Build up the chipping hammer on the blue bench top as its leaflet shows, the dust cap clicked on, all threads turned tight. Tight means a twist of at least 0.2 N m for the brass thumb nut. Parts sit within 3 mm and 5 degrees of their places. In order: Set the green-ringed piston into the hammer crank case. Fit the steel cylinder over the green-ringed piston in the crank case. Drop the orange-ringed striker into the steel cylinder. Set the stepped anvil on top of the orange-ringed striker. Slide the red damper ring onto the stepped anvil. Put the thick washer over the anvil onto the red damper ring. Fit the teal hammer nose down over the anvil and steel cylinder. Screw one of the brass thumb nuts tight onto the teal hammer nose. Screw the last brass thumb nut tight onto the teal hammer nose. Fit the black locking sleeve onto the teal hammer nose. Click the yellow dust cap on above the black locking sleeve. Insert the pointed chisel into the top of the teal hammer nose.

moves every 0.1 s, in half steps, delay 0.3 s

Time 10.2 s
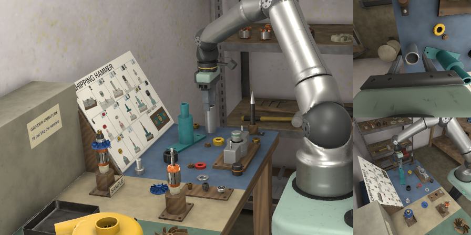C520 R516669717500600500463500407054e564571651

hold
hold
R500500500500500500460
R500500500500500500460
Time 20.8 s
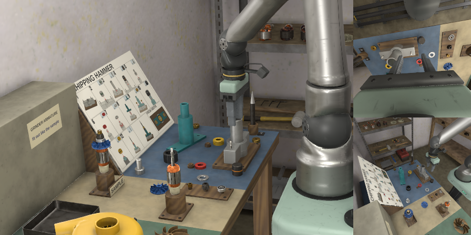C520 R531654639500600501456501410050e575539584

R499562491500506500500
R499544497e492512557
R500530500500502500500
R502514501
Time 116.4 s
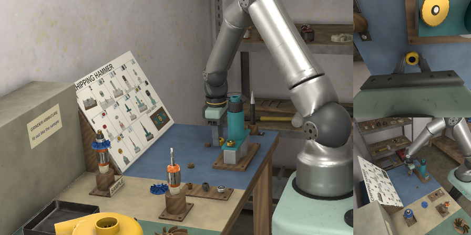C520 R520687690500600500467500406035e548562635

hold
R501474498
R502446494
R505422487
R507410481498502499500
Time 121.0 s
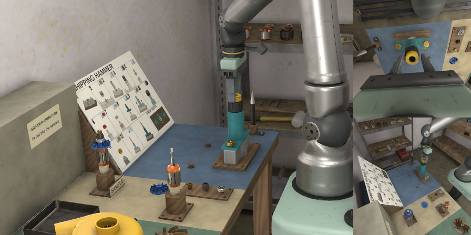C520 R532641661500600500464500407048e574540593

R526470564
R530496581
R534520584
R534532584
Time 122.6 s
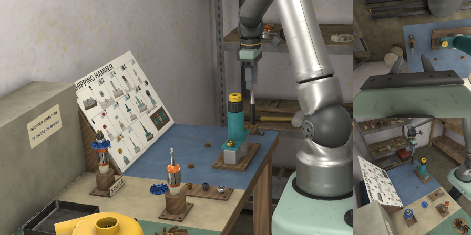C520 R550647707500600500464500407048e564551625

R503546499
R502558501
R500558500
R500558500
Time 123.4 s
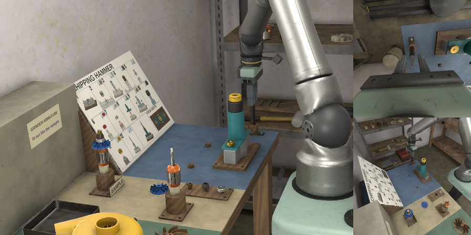C520 R550664707500600500464500407032e562556632

R500504500
hold
hold
R500500500500500500468
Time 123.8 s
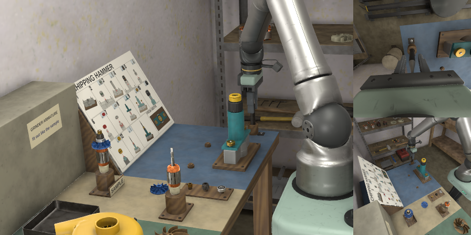C520 R550668707500600500464500407032e561557634

hold
hold
hold
hold
hold
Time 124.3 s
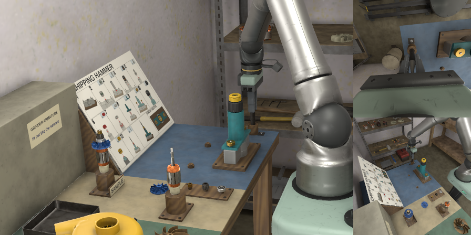C520 R550668707500600500464500407015e561557634

R500474500
R501448498
R497424490
R490412480
R484410462
R481416453
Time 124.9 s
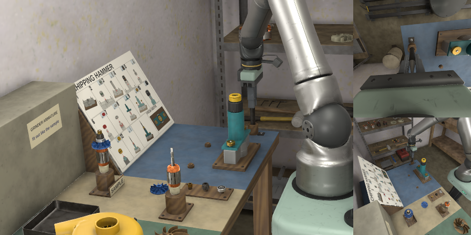C520 R550660706500600500464500407016e563553629

R478420448
R477420445
R476422443
R475426438
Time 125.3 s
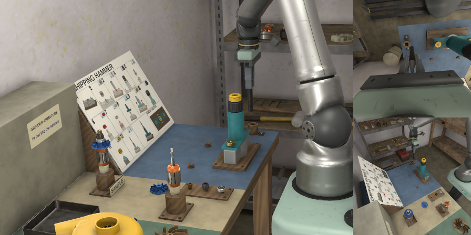C520 R547641698500600500464500407016e566546615

R474432436
R473436433
R471442428
R469450425
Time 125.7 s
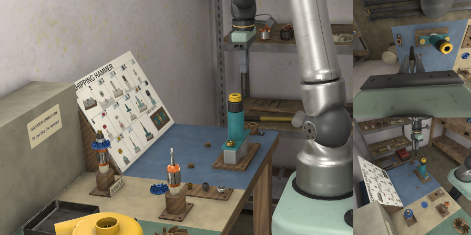C520 R542626686500600500464500407016e570542604

R472464430
R476480443
R485500465
R493512483
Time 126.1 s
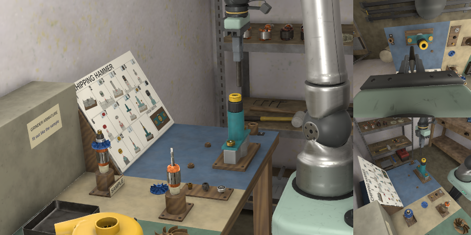C520 R535612668500600500464500407016e578539588

R496510494
hold
R500500500
hold
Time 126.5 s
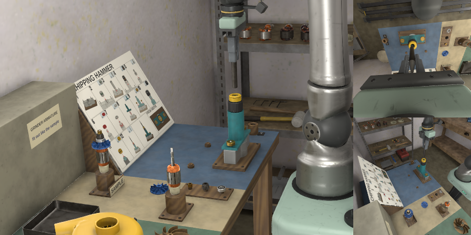C520 R533612661500600500464500407016e579539585

R500500500
R501510498
R503520499
R503520499
R500518500
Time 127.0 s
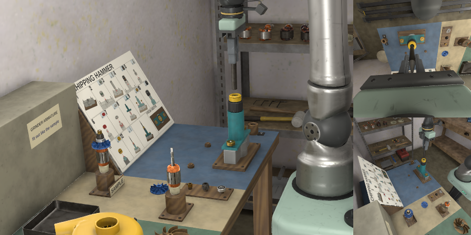C520 R532613661500600500464500407016e579539585

R500520500
R500524500
R500532500
R500536500
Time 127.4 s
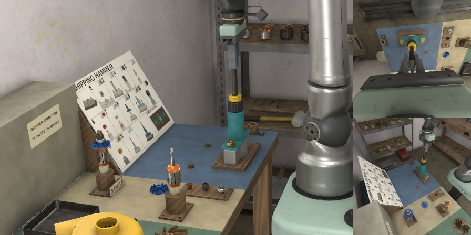C520 R533618661500600500464500407016e579539586

R500530500
R500520500
R501510498
hold
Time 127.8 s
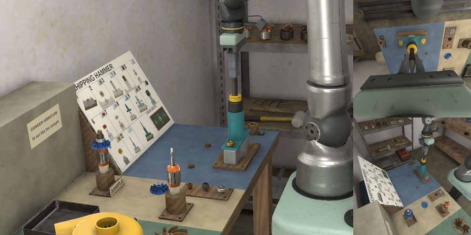C520 R533624661500600500464500407016e578539587

R500500500
hold
R500500500500500500513
hold
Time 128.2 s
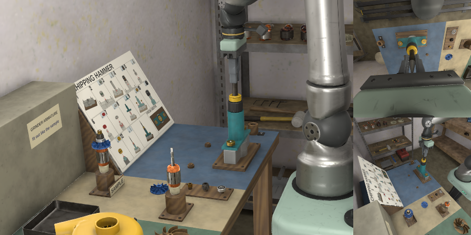C520 R533627661500600500464500407016e577539588

hold
hold
hold
hold
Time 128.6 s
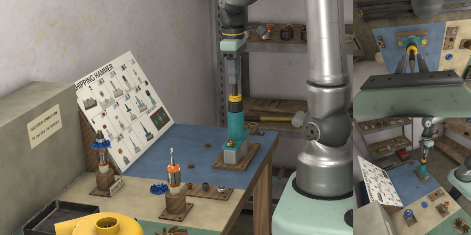C520 R533627661500600500464500407029e577539588

R500478500500500500540
R500452500500500500540
R500428500500500500540
R495414502501500498540
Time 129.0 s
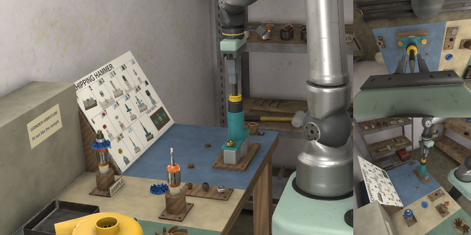C520 R533625661500600500464500407046e578539587

R471426511501500498525
R443446522
R436468526
R443480522
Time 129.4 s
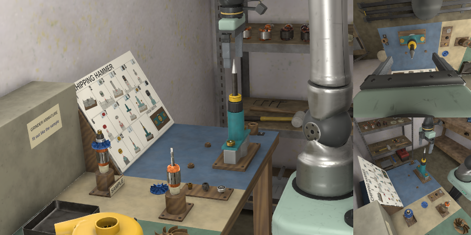C520 R532610661500600501464501407110e579539585

R458488517
R473494511
R488498504499500502500
hold
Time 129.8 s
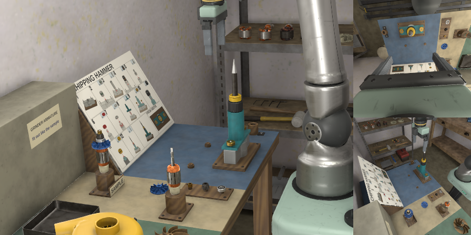C520 R518603667501600500464500407110e571540594

hold
hold
hold
hold
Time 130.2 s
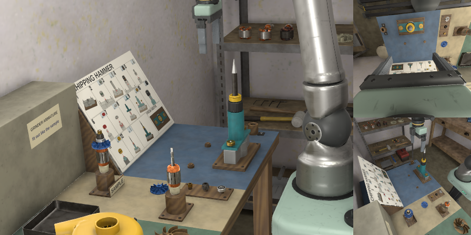C520 R516603667500600500464500407110e570540595

hold
hold
hold
hold
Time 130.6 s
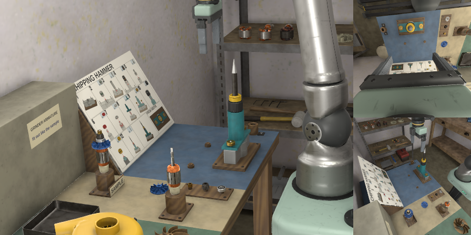C520 R516603667500600500464500407110e570540595

hold
hold
hold
hold
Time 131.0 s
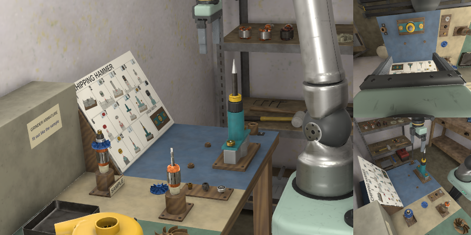C520 R516603667500600500464500407110e570540595

done
